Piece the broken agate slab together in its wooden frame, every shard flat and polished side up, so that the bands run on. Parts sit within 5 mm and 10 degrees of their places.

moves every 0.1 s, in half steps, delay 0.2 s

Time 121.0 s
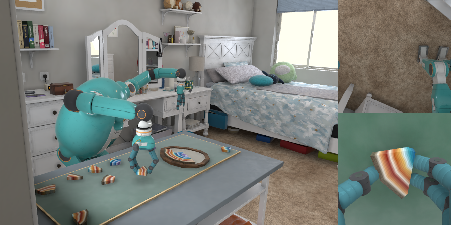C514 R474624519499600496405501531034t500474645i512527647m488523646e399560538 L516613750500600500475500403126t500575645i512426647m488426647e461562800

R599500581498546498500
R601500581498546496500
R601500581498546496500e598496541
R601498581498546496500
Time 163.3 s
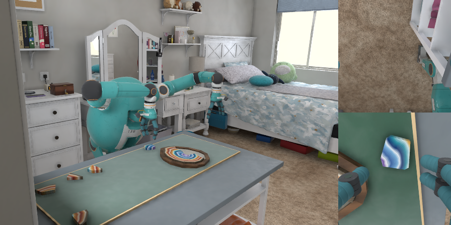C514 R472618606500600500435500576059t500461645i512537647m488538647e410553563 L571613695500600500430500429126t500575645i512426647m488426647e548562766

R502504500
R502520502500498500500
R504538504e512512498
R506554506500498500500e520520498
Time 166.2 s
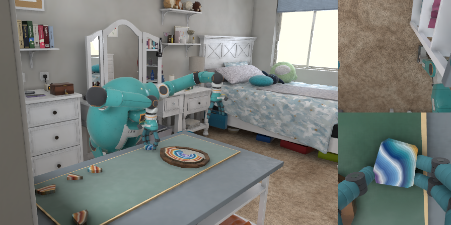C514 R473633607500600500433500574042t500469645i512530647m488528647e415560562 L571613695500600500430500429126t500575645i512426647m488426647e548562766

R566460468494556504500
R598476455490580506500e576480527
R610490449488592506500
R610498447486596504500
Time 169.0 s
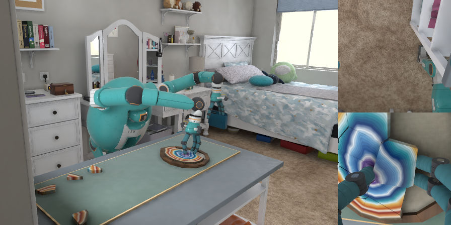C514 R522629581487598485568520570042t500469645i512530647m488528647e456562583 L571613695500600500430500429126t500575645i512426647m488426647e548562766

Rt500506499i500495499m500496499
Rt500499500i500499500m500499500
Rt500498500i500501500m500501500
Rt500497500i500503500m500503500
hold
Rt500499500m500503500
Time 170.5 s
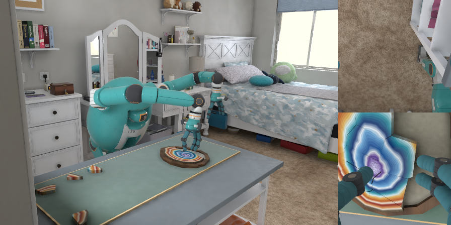C514 R522625581487598485568520570049t500466645i512533647m488532647e456560584 L571613695500600500430500429126t500575645i512426647m488426647e548562766

hold
R490480494502494502500t500492500i500508500m500509500
R474464484504488502500t500489500i500511500m500512500
R444468464506474502500t500490500
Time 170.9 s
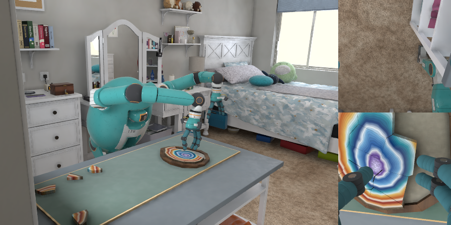C514 R522624581486598485568520571050t500466645i512533647m488533647e456559584 L571613695500600500430500429126t500575645i512426647m488426647e548562766

R416484445508458502500
R398494435510450504500
R394498433510448504500e390488443
R396500433508448504500
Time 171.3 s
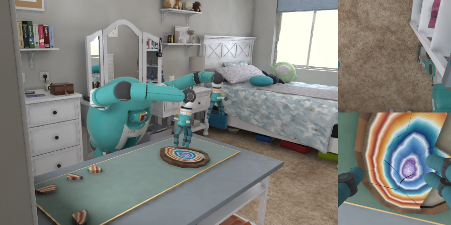C514 R509618572488598487549517585071t500455645i512543647m488544647e444555575 L571613695500600500430499429126t500575645i512426647m488426647e548562766

R396500433508448504500
R395500431508448504500
R395500431508448504500
R394500433508448504500
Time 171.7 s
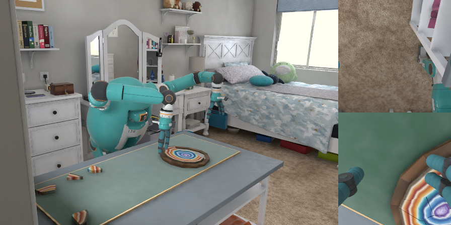C514 R486618558490599489513512598072t500455645i512544647m488544647e420554565 L571613695499600500430499429126t500575645i512426647m488426647e548562766

R396500433508448504500
R396500433508448502500e406500503
R394500433508446502500
R394500433506446502500
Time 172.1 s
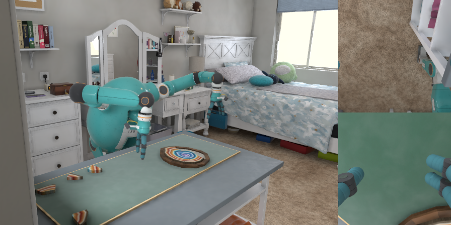C514 R464618543492599491475506597072t500455645i512544647m488544647e397556562 L571613695500600500430499429126t500575645i512426647m488426647e548562766

R397502431506448502500
R397500431506448500500
R396500433506446500500
R394500433504446500500
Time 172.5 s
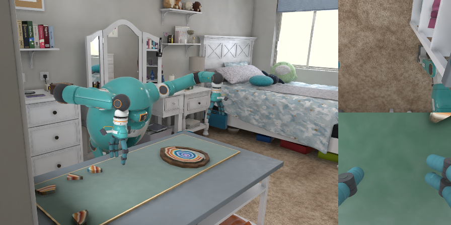C514 R441618529494600494440501580072t500455645i512544647m488544647e379557564 L571613695500600500430500429126t500575645i512426647m488426647e548562766

R396500433504446500500
R396500433504446500500
R396500433504446500500
R396498433504446500500
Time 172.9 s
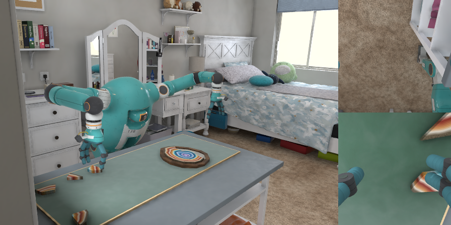C514 R419618514497600497414499551072t500455645i512544647m488544647e367559568 L571613695500600500430500429126t500575645i512426647m488426647e548562766

R396498433502446500500
R398500435502446498500
R404502439502450498500e526506486
R426500453502462500500
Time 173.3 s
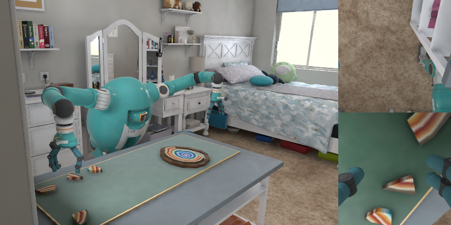C514 R397618500499600499401499514072t500455645i512544647m488544647e365560569 L571613695500600500430500429126t500575645i512426647m488426647e548562766

R452498468500474500500
R476500484500486500500
R492500494
hold
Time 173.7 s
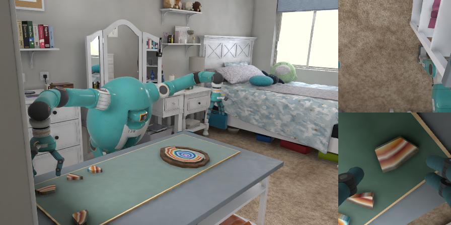C514 R383618491500600500401500489072t500455645i512544647m488544647e371562565 L571613695500600500430500429126t500575645i512426647m488426647e548562766

hold
R502516498500498500500
R504534498500494500500
R504552498500492502500
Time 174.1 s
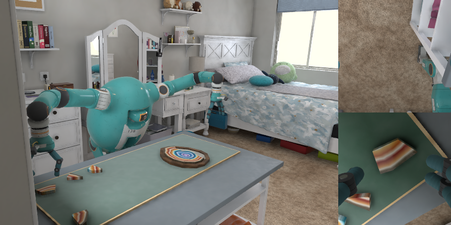C514 R382618491500600500401500488072t500455645i512544647m488544647e372562565 L571613695500600500430500429126t500575645i512426647m488426647e548562766

R504560498498492500500
R504552500
R500534500
R500518500500500500500
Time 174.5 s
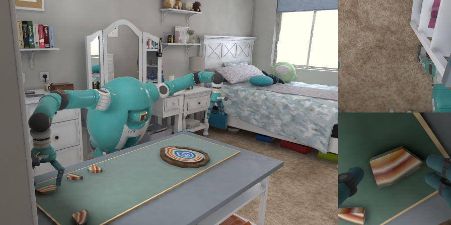C514 R383630491500600500401500483072t500455645i512544647m488544647e371565565 L571613695500600500430500429126t500575645i512426647m488426647e548562766

hold
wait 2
Rt500505500i500495500m500495500
hold
Rt500505500i500495500m500495500
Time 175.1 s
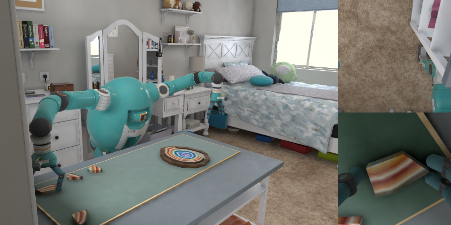C514 R383633491500600500401500483072t500455645i512544647m488544647e371567564 L571613695500600500430500429126t500575645i512426647m488426647e548562766

Rt500505500i500495500m500495500
Rt500505500i500495500m500495500
Rt500505500i500495500m500495500
Rt500501500i500499500m500499500
Rt500505499i500497499m500497499
Rt500509499i500493499m500494499
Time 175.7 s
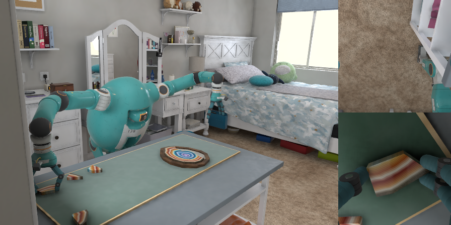C514 R383633491500600500401500483057t500462645i512537647m488537647e371567564 L571613695500600500430500429126t500575645i512426647m488426647e548562766

Rt500512498i500491499m500491499
Rm500492499
Rt500512498i500490499m500490499
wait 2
R502474502m500491499
R510450506500502500500
R538454526500510500500
R570472549500518500500
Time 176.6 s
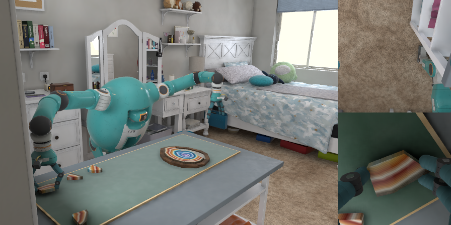C514 R384629491500600500401500483055t500463645i512536647m488535647e371566565 L571613695500600500430500429126t500575645i512426647m488426647e548562766

R594486563500524500500
R603494571500528500500
R609500575500530500500
R609500577500530500500
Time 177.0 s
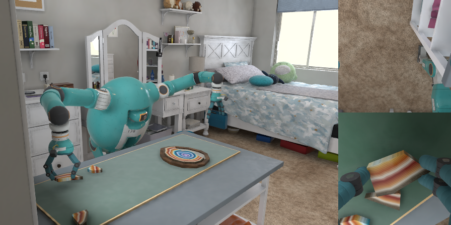C514 R399624501500600499400500497055t500463645i512536647m488535647e365561568 L571613695500600500430500429126t500575645i512426647m488426647e548562766

R611500577502530500500e522492492
R611500575502530500500e534488488
R611500575500530500500e542492484
R609500575500530500500
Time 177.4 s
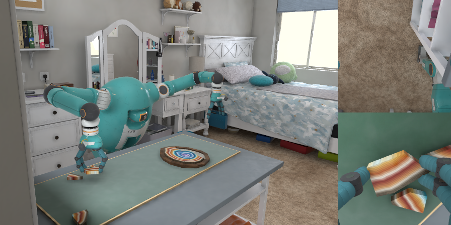C514 R423624518499600499402499519055t500463645i512536647m488535647e366560568 L571613695500600500430500429126t500575645i512426647m488426647e548562766

R607500575500530500500
R609498575500530500500
R609500575500530500500
R609500575500530500500e586492487
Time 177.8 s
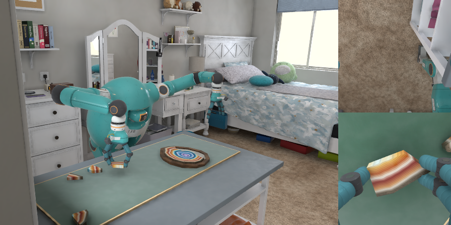C514 R446624534498600498408499540055t500463645i512536647m488535647e376559564 L571613695500600500430500429126t500575645i512426647m488426647e548562766

R609500575500530500500
R609498575498530500500
R609500575498530500500
R609498575500530498500e606496511
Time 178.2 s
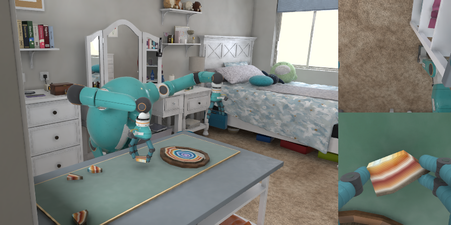C514 R470624550497600498419499559055t500463645i512535647m488535647e395558561 L571613695500600500430500429126t500575645i512426647m488426647e548562766

R609500575500530498500e610492521
R609498575498530500500
R609498575498530500500
R609500575498530498500
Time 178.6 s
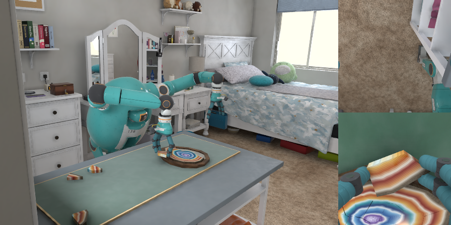C514 R493624566497600498434499575055t500463645i512535647m488535647e417557563 L571613695500600500430500429126t500575645i512426647m488426647e548562766

R605500573498530498500
R603498573498528498500
R586500561500522498500
R562502542500516500500
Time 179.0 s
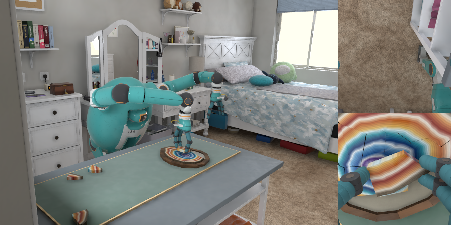C514 R516624582496600497452501588055t500463645i512535647m488535647e442558573 L571613695500600500430500429126t500575645i512426647m488426647e548562766

R534502522
hold
R500500500500502498500
hold
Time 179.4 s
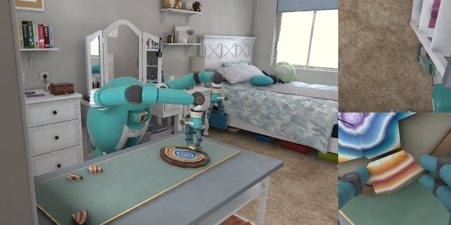C514 R528624590495600497461501592055t500463645i512535647m488535647e456560584 L571613695500600500430500429126t500575645i512426647m488426647e548562766

hold
R500506496506498496500
R500512494512498492500
R498516496
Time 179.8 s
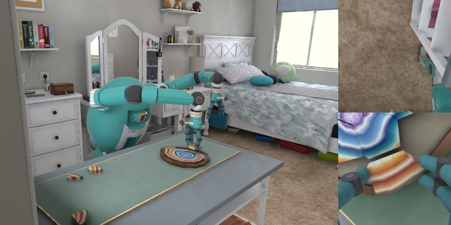C514 R528624590496600498461501592055t500463645i512535647m488535647e455560583 L571613695500600500430500429126t500575645i512426647m488426647e548562766

R500518500504500498500
R500520502
R500516500
R500510500
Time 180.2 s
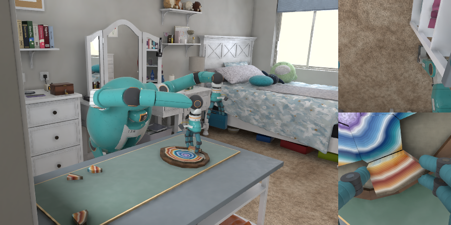C514 R528628589500600503461497592055t500463645i512535647m488535647e453563581 L571613695500600500430500429126t500575645i512426647m488426647e548562766

R498504502
hold
hold
hold
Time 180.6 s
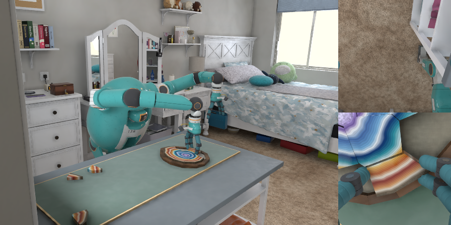C514 R527630590500600503461497592055t500463645i512535647m488535647e453564580 L571613695500600500430500429126t500575645i512426647m488426647e548562766

R500500500t500506499i500495499m500496499
Rt500499500i500499500m500499500
Rt500498500i500502500m500502500
Rt500498500i500503500m500503500
Rt500498500i500503500m500503500
hold
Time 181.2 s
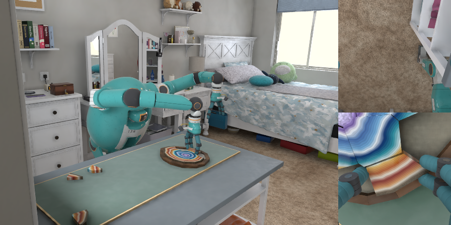C514 R527630590500600503461497592058t500461646i512537647m488537647e453564580 L571613695500600500430500429126t500575645i512426647m488426647e548562766

hold
Rm500501500
R500494500
R500486500
R500478500
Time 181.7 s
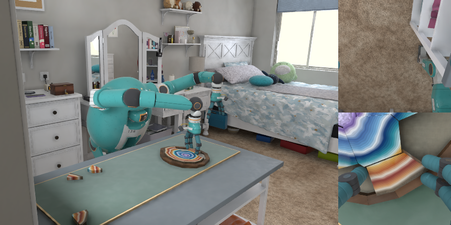C514 R527630590500600503461497592062t500460646i512539647m488539647e453564580 L571613695500600500430500429126t500575645i512426647m488426647e548562766

R500470500
R500472500
hold
R500498498
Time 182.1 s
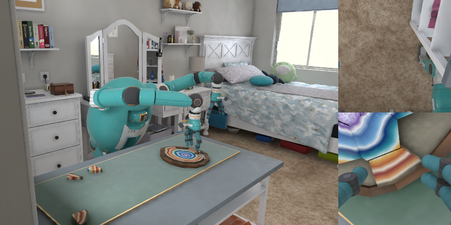C514 R528625590500600503461497592062t500459646i512539647m488539647e453562581 L571613695500600500430500429126t500575645i512426647m488426647e548562766

hold
hold
R490482496500502500500t500505500i500495500m500495500
R474466490500506500500
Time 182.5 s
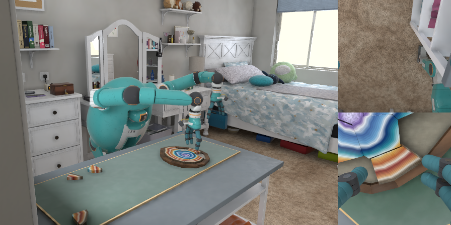C514 R527624589500600503461497592062t500459646i512539647m488539647e453561581 L571613695500600500430500429126t500575645i512426647m488426647e548562766

R442468474500514500500t500505500m500495500e440468464
R410482459500522500500t500504500i500497500e412468447
R394492449500526500500t500501500i500499500m500499500
R390498447500526502500
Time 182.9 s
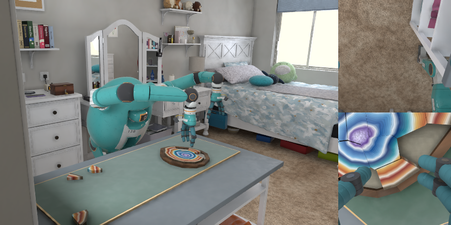C514 R519619586500600503468497595053t500464646i512535647m488535647e447557577 L571613695500600500430499429126t500575645i512426647m488426647e548562766

R388500449500526502500
R388500449500526502500
R388500447498526502500
R388502447498528502500
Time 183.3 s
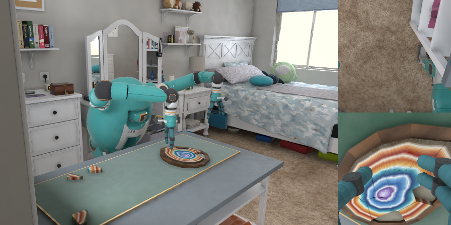C514 R495618575501600502487498599052t500465646i512534647m488534647e424554566 L571613695499600500430499429126t500575645i512426647m488426647e548562766

R390500449500528502500e390498493
R388500449500526502500e392500501
R390500449500526502500e394502509
R390502447500526502500e398506515
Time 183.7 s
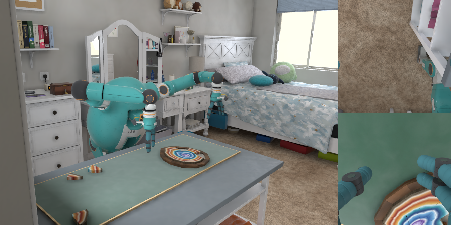C514 R471618563501600502507498600052t500465646i512534647m488534647e399553562 L571612695500600500430499429126t500575645i512426647m488426647e548562766

R390500447500526502500
R390500449498526502500
R388500449498528502500
R388500449500528500500
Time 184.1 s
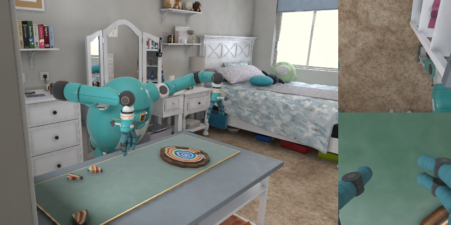C514 R448618552500600501526499596052t500465646i512534647m488534647e377554566 L571612695500600500430500429126t500575645i512426647m488426647e548562766

R392500449500526500500
R400500453498524502500
R424500463498518502500
R448500476500512500500
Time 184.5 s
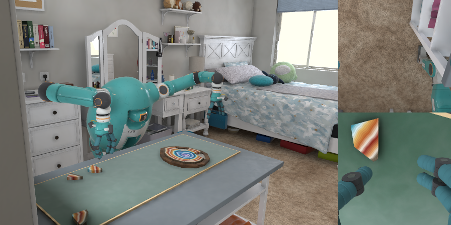C514 R424618541500600501545499589052t500465646i512534647m488534647e358557573 L571613695500600500430500429126t500575645i512426647m488426647e548562766

R474500488500506500500
hold
R500500500
hold
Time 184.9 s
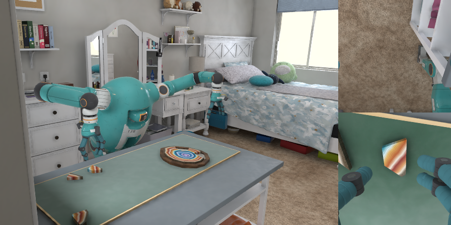C514 R415618537500600500552500585052t500465646i512534647m488534647e351558578 L571613695500600500430500429126t500575645i512426647m488426647e548562766

R500502500t500501500i500499500m500499500
R502516500
R502534500500498500500
R502552500
R502560500500498500500
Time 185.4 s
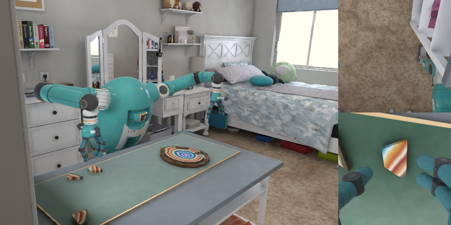C514 R415620537500600500552500586051t500466646i512533647m488534647e351558578 L571613695500600500430500429126t500575645i512426647m488426647e548562766

R502550500
R500534500
R500518500
hold
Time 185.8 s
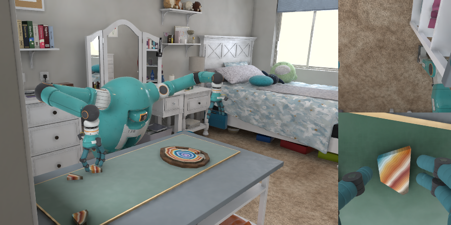C514 R415631537500600500551500586050t500466646i512533647m488533647e353559576 L571613695500600500430500429126t500575645i512426647m488426647e548562766

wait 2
Rt500505500i500495500m500495500
hold
Rt500505500i500495500m500495500
Rt500505500i500495500m500494500
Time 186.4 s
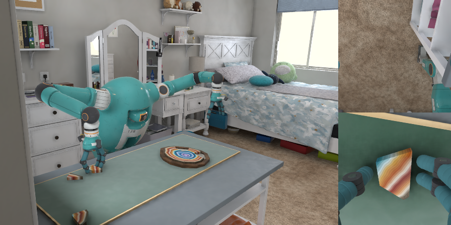C514 R415633537500600500551500586049t500467646i512532647m488533647e353559576 L571613695500600500430500429126t500575645i512426647m488426647e548562766

Rt500505500i500495500m500494500
Rt500505500i500495500m500494500
Rt500501500i500499500m500498500
Rt500505499i500497499m500497499
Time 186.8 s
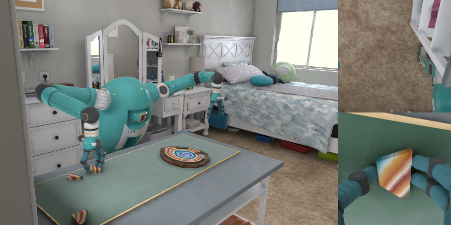C514 R415633537500600500551500586036t500473646i512526647m488526647e353559576 L571613695500600500430500429126t500575645i512426647m488426647e548562766

Rt500509497i500493498m500494498
Rt500513496i500491497m500491497
Rt500512496
Ri500491498
Rm500491498
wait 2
